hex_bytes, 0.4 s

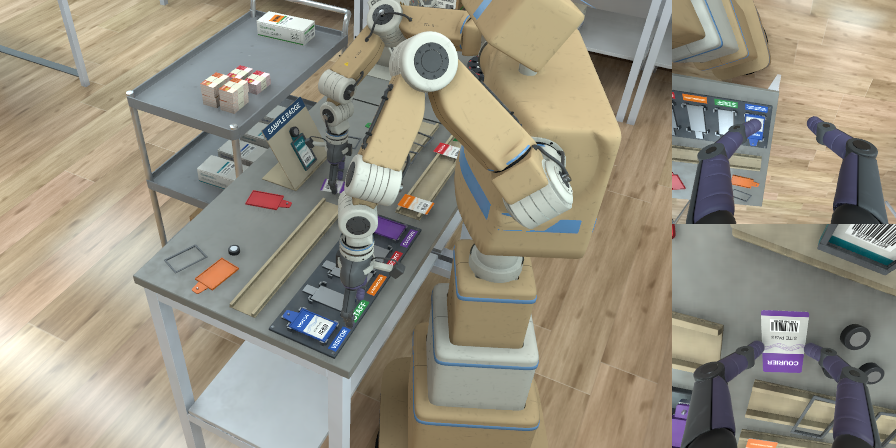R -1 1189 1521, 0 100 1, 24 -1 97, 46, tips 0 -31 146, 0 32 146. L 33 979 871, 0 100 0, -29 0 -96, 53, tips 0 35 146, 0 -35 147. Base. Camera 1204, 0 66 75, 100 0 0

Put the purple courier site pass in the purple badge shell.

804803801800800800BC380085A7FF8007AA80180080080080080080093D800800800800800800800800800
